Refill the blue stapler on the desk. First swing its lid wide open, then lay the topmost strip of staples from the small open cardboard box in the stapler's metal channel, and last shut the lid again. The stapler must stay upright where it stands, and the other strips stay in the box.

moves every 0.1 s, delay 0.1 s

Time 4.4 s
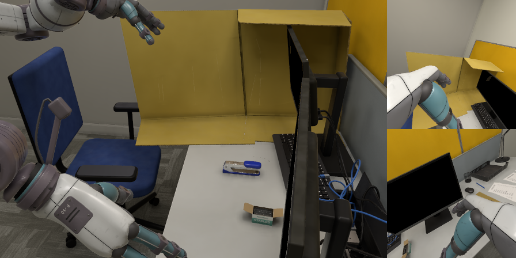C527 R483593355545566560562525425119t521486652i530630654m506630655e360625306 L472551511574568497492505400119t521513652i530370654m506370654e356554563

hold
Li499500500m500502500
R500500500 L500500500i497500500m500524498
Li494500500m500554482
Li493500499m502567454
Lm503549448
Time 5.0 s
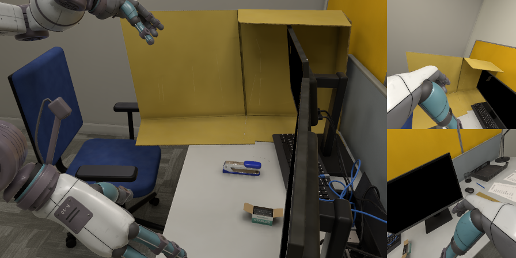C527 R483593355545566560562525425119t521486652i530630654m506630655e360625306 L472551511574568497492505400090t521514652i523373654m507434624e356554564

Lm502522462
hold
Lm500502492
Lm500501494
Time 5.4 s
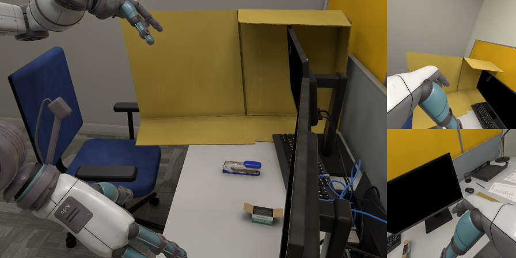C527 R483593355545566560562525425119t521486652i530630654m506630655e360625306 L472551511574568497492505400083t521514652i522375654m508445597e356554564

Ri499500500m500498500
Ri497500500m500476498
Ri494500500m501446482
Ri493500499m502433454
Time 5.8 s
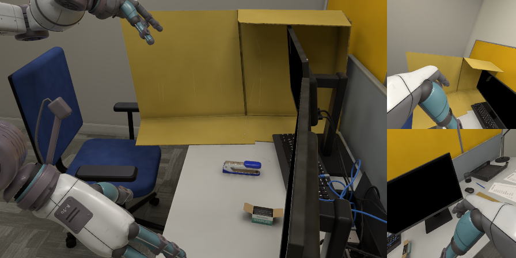C527 R483593355545566560562525425103t521486652i526629653m506590645e360625306 L472551511574568497492505400083t521514652i522375654m508446593e356554564

Rm502450448
Rm502478462
hold
Rm501498492
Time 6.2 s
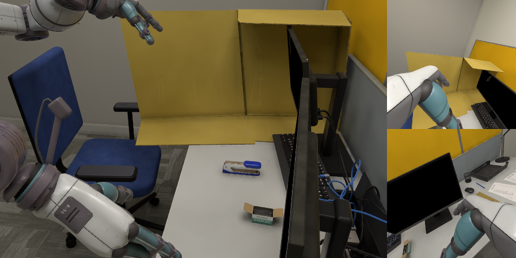C527 R483593355545566560562525425084t521486652i522625654m508555598e360625306 L472551511574568497492505400083t521514652i522375654m508446593e356554564

Ri499499500m500499494 Li499501500
R501499504499499499500t500503501i499496500 L501500500501502502500t500497501i499504500
R503497509496497498500t500507501i500493500 L504499500502505505500t500493501i500507500
R505494516494494497500t500510501i500493499 L507498501504508509500t500490501i500507499
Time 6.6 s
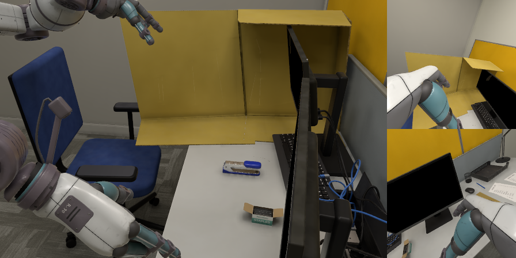C527 R484593357545568559564522426074t522491653i521617656m508554593e361625306 L473551511571571496487506401074t522509653i521383656m508446593e356553564

R507492520492493495500t500511501i500493499 L509497502505510513500t500489501i500507499
R508492523491492495500t500510500i500493499 L510497502506512515500t500490500i500507499
R508492524491491494500t500511500i500492500 L511496502506513514500t500489500i500508500
R508491524491491494500t500511500i500490500e515491497 L511497501505514514500t500489500i500510500
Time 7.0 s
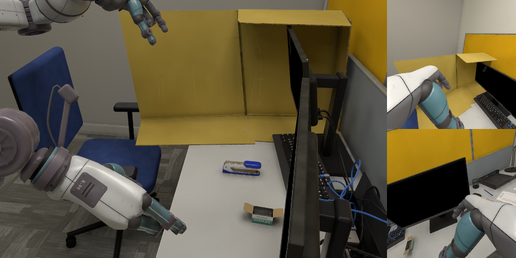C527 R487590365543571555572510431059t522503653i522609655m508554593e366622306 L476550512556582492472510405058t522497653i522391655m508446593e359547565

R507492524491491494500t500511500i500489500 L510497501505514513500t500489500i500511500
R508490523491492494500t500511500i500489500 L511496501505514513500t500489500i500511500
R508491524491491495500t500510500i500489500 L511497501505514513500t500490500i500511500
R509490524491491495500t500510500i500495500 L511498501505515512500t500490500i500505500
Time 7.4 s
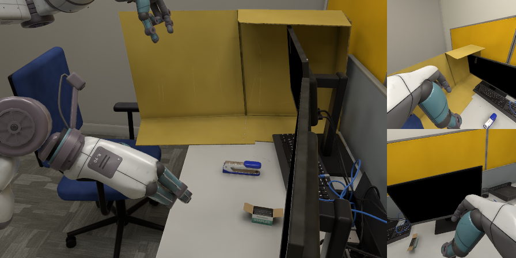C527 R490586375542576550581494442037t522517653i522594655m508554593e372618306 L480550512536593489450509414036t522483653i522405655m508446593e363540565

R509491524491491494500t500498500i500499500 L510498501505516512500t500502500i500501500
R509491524491492494500t500506499i501491499m500500498e516488500 L511498501504516511500t500494499i501509499m500500498
R509490524491492494500t499500500i500498500m500501500 L511497501504516511500t500500499i500502500m500499500
R509490524491491494500t500505500 L511498501504516510500t500495500
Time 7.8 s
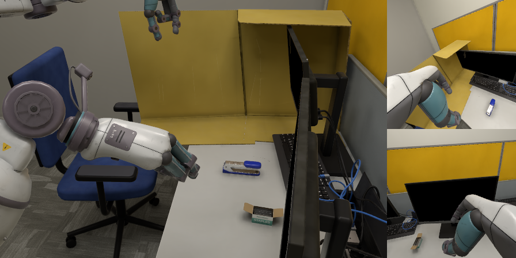C527 R494583383543578545585482451030t521521653i522589654m508554592e380614307 L483549512520597489433506426030t521479653i522411654m508446592e366532565

R509492524491491495500t500504500i500498500 L511499501504517510500t500496500i500503500
R510491524491491495500t501513498i501487498m500500497 L511498500503517509500t501487499i502513498m500500497
R510490524491491494500t500502500i500501500m500500501 L511498500503517509500t500499500i500499500m500500501
R510490524491491494500m500500501e517486501 L510499500503518508500t500501500m500500501
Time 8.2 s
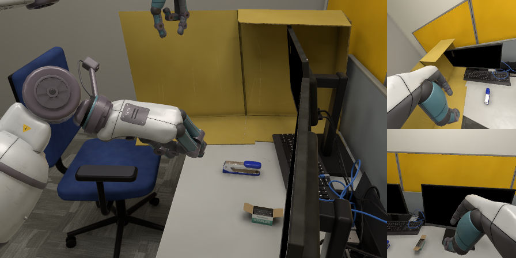C527 R498579393543581540589470466020t522529652i523584654m508554591e387609308 L487549512504600491417499444019t522471652i523416654m508446591e369524565

R510491523492491494500i499508501e518485501 L510498501503518508500t499505501
R510490523492491494500 L511498501502518507500i499497500
R510491524491491494500 L511498500502518506500
R511490524491491494500 L510499500502519506500
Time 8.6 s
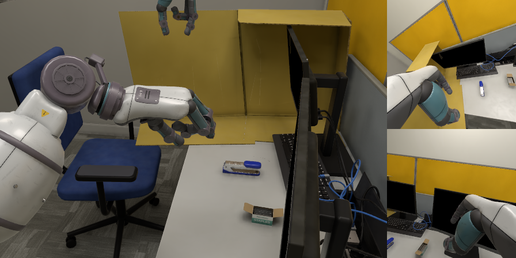C527 R502576402545582535589460481028t521525653i522591655m508555593e394603309 L490548512492600496406491467029t521476653i522408655m508445593e373516564

R511490524491491494500 L510499500502519505500
R511491523491491495500 L511499500502519505500
R510490524492491495500e518481505 L510498500502519504500
R511490524492491495500e518480504 L510498500501520503500
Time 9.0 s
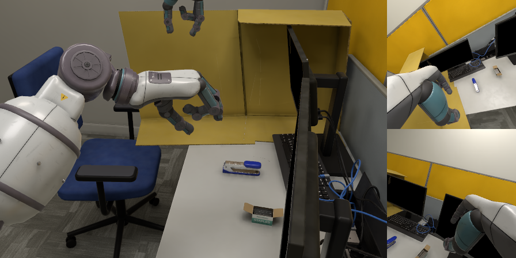C527 R507571413547583529587451500028t521525653i522591655m508555593e401596312 L494548513484599504401484495029t521476653i522408655m508445593e376508562

R511491523491491494500 L510499500501520503500
R511490524491491494500 L510499500501520502500
R511490524491491494500 L510499500501519501500e508492496
R511490524492491495500 L509499500500519501500e508494496
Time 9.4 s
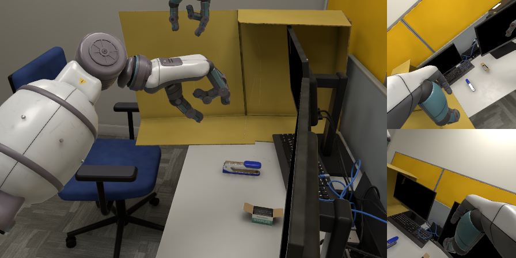C527 R511568421550583524583446515028t521525653i522591655m508555593e408588315 L498547513483598509404481519029t521476653i522408655m508445593e379503560

R512490524492491495500 L509499500500520500500e508494496
R512491523491491495500 L509498501500520499500
R512490524491491494500 L510498500500520498500
R511490524491491494500 L509498500500520498500
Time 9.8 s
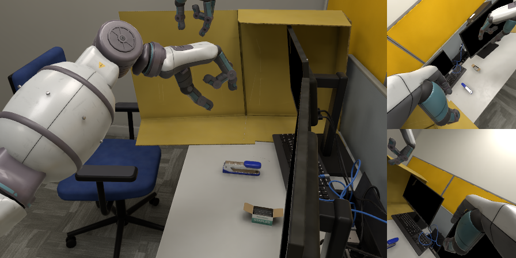C527 R517564430553583520576444532028t521525653i522591655m508555593e414580318 L502546513487598514412482545029t521476653i522408655m508445593e382501558

R512490523492491494500e515476509 L509499500500520497500
R512489523492491495500 L509499501500519496500
R512490524491491495500 L509499501500519495500
R512490524491491495500 L508499501500519495500
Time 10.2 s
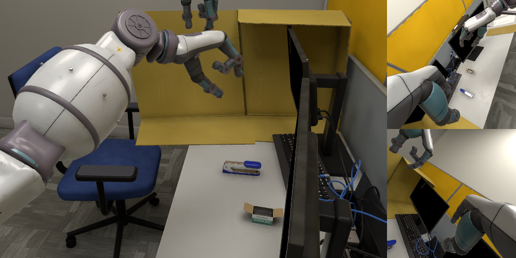C527 R522560440557581516566444550028t521525653i522591655m508555593e421570323 L506546513498599517429486569029t521476653i522408655m508445593e385499557

R512490524491490494500 L508499501500519494500
R512489523491490494500 L508499501499519493500
R512490523491491495500 L509498501499519492500
R512490524492491495500e512469515 L508498502499518492500
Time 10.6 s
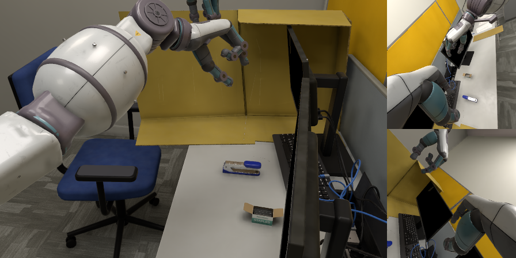C527 R528556450561578513555447565028t521525653i522591655m508555593e426559328 L510545514512598515449493586029t521476653i522408655m508445593e386500556

R513490524492491495500e512463513 L508499502500518491500
R513490524491491495500e513455512 L508500502500517490500
R512490524491491495500e512449514 L508499501499517489500
R512491524491491495500e510447516 L508500502499516488500
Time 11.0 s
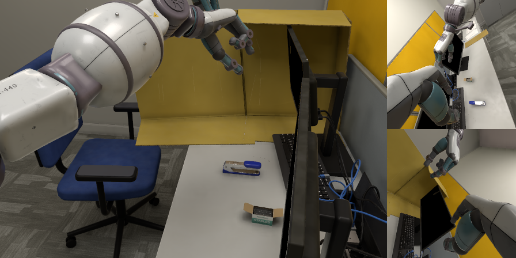C527 R533553458564576511544452576028t521525653i522591655m508555593e431542334 L514545514526596511467498594029t521476653i522408655m508445593e387502557

R513488524491491495500e507445519 L509498502499516487500
R513491523491491495500e505451523 L508501502500515487500
R513489523491490495500e502460527 L508500502500514486500
R513490523491491495500e500467531 L508500502500514485500
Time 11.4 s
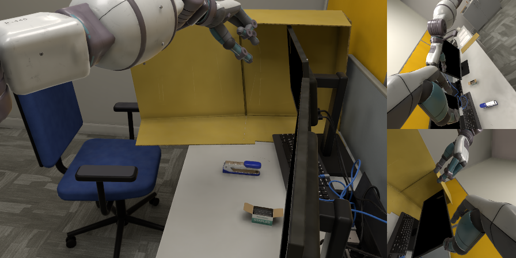C527 R538548467568572510531460586028t521525653i522591655m508555593e433523343 L518544514545589503488503599029t521476653i522408655m508445593e386505557

R513490523491491495500e499472534 L508500502500513485500
R513491524491491495500 L508500503501512485500
R513490523491491495500 L508500503501512484500
R511490521491492495500 L508501502501511485500
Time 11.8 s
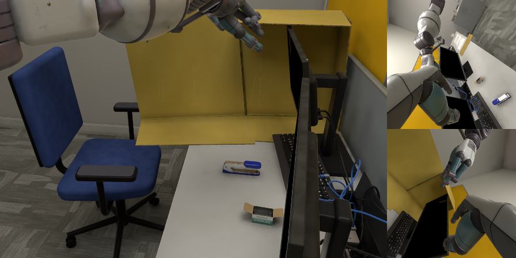C527 R544544478572568509515471595028t521525653i522591655m508555593e432513357 L522544515564576493508502600029t521476653i522408655m508445593e384508559

R509492518493493496500 L507501501500508487500
R507494513495495497500 L505500500500506490500
R505497509497497498500 L503500500500504493500
R503497505498498498500 L502500500500502496500
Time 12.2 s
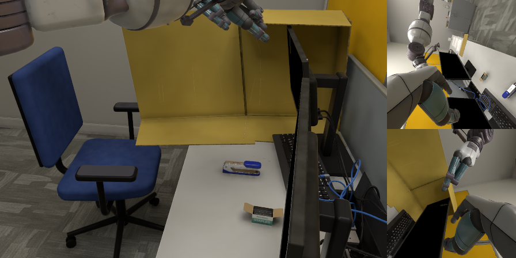C527 R547541482574567509509477597028t521525653i522591655m508555593e431513368 L525544515572568488516500599029t521476653i522408655m508445593e383510559

L501500500500501498500
R502499500
hold
hold
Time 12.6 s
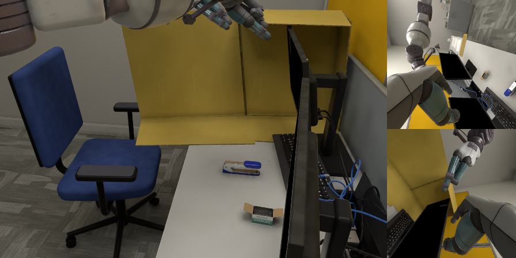C527 R548541483575566509508478597028t521525653i522591655m508555593e430514370 L525544515573567487517500599029t521476653i522408655m508445593e383511560

hold
hold
R500504500 L500504499
R500509500e503513499 L500508499e501507500
R500514500500500501500e505523497 L500513500e501512500
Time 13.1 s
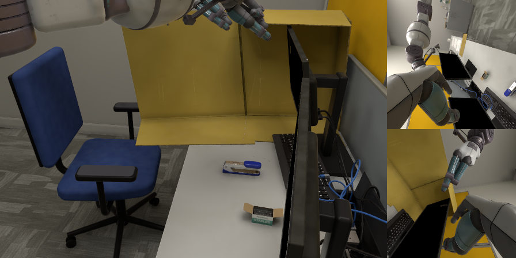C527 R548542483575566509508478597028t521525653i522591655m508555593e431515370 L525545515573567487517500599029t521476653i522408655m508445593e383511560

R501518500e507529496 L501517501500500501500e502518501
R502518500e508529495 L501517501e502522501
R501520500500500500500e508531495 L501520500e501525501
R499523500e508535495 L499522500e500527501
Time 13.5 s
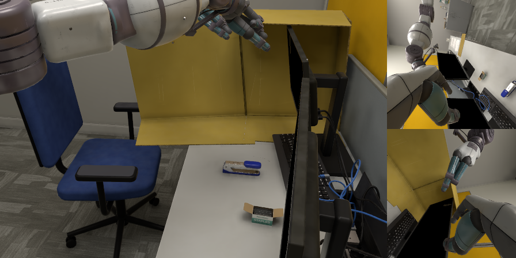C527 R548551483574567509508478597028t521525653i522591655m508555593e434528368 L525553515572568488517500599029t521476653i522408655m508445593e384520560

R500524500e507536496 L500524500e500527501
R500524500e506535496 L500525500e500527501
R500522500e505531497 L500523500e501526501
R500517500e505526498 L500518500e500523500
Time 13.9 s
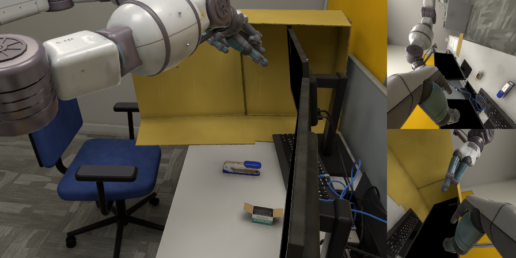C527 R548561483574567509508478597028t521525653i522591655m508555593e436542366 L525563515573568488517500599029t521476653i522408655m508445593e384530560

R500517500e504525498 L499517500e500522501
R499520500e504526498 L499518500e501523500
R500519500e504526499 L500519500e501523500
R501520500e503527499 L501521500e501523500
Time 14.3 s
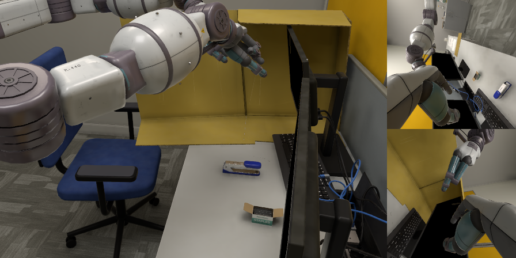C527 R548568483574567509508478597028t521525653i522591655m508555593e438552365 L525570515573568487517500599029t521476653i522408655m508445593e384539561

R500519500e503525499 L501519500e501521500
R499517501e503522499 L500517501e500520500
R499517500e503524499 L499517500e500521500
R500520500e503526500 L499520500e500523501
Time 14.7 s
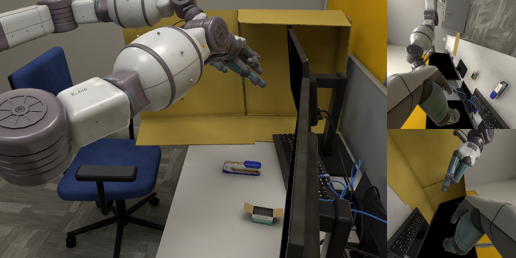C527 R548575483574567509508478597028t521525653i522591655m508555593e439562365 L525577515573568487517500599029t521476653i522408655m508445593e384548561

R501521500e503526500 L500521500e500523500
R501521501e503525500 L501521501e501523500
R500522500e503528499 L501522500e500524500
R499522500e503528499 L500523500e500524500
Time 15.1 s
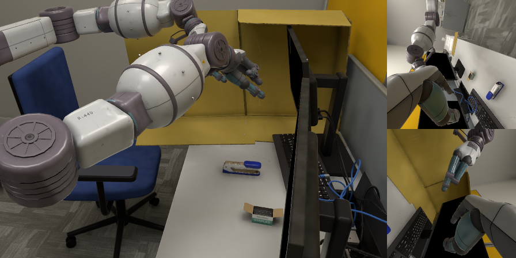C527 R548585483574567509508478597028t521525653i522591655m508555593e440572365 L525587515573568487517500599029t521476653i522408655m508445593e384557561

R500522500e503528499 L500522500e500524500
R501523500e503528500 L500523500e500525500
R500523500e503528500 L500523500e500525500
R500521500e503526499 L500521500e500524500
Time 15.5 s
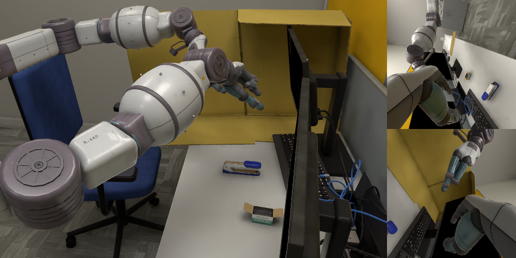C527 R548593483574567509508478597028t521525653i522591655m508555593e441584364 L525596515573568488517500599029t521476653i522408655m508445593e384567561

R500519500e503525499 L500519500e501523500
R500520500e504526499 L500520500e501524500
R500523500e504528499 L500523500e501526500
R501524500e504529499 L501523500e501527500
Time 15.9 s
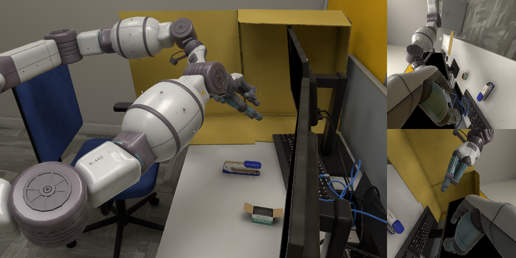C527 R548602483574567509508478597028t521525653i522591655m508555593e442594364 L525605515573568487517500599029t521476653i522408655m508445593e384577561

R501523500e504529499 L501523500e501528500
R500522500e504529499 L500522500e501529500
R500523500e504530499 L499523500e501530500
R500522500e505529499 L500522500e501529500
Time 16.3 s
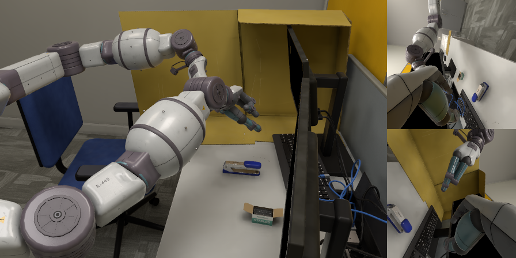C527 R548610483574567509508478597028t521525653i522591655m508555593e444606363 L525613515573568487517500599029t521476653i522408655m508445593e385588561

R500524500e505530499 L501523500e502530500
R500523500e505531499 L500524500501500500500e502530500
R501523500e505531500 L500522500e502532500
R500521500e505530500 L500523500e502532500
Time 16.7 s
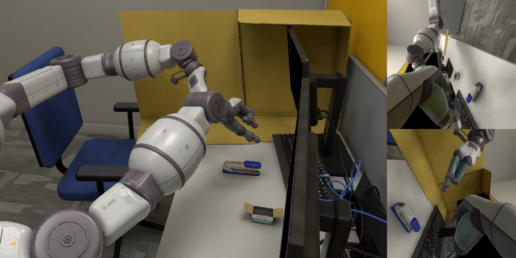C527 R548621483574567509508478597028t521525653i522591655m508555593e446618363 L525623515573568488517500599029t521476653i522408655m508445593e385600561

R500521500e505529499 L500520500e502531500
R500521500e506529500 L500520500e502531500
R500520500e506530500 L500522500e502533499
R500521500e506531500 L500522501e503535499
